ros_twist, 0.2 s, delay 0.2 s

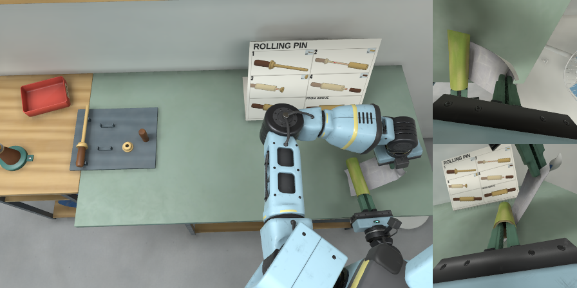R 408 149 73, 71 68 -19, 69 -72 1, 8. L 512 132 148, 17 -35 -92, 67 -64 36, 3. Base. Camera -76 362 1097, 29 23 -93, 63 -78 0

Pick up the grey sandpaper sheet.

right_twist: {linear: {x: 0.116, y: -0.126, z: 0.086}, angular: {x: 0.00, y: 0.00, z: 0.00}}
right_gripper: {position: 0.022}
left_twist: {linear: {x: -0.058, y: 0.071, z: 0.040}, angular: {x: -0.37, y: -0.17, z: 0.08}}
left_gripper: {position: 0.000}
cmd_vel: {linear: {x: 0.000, y: 0.000}, angular: {z: 0.00}}
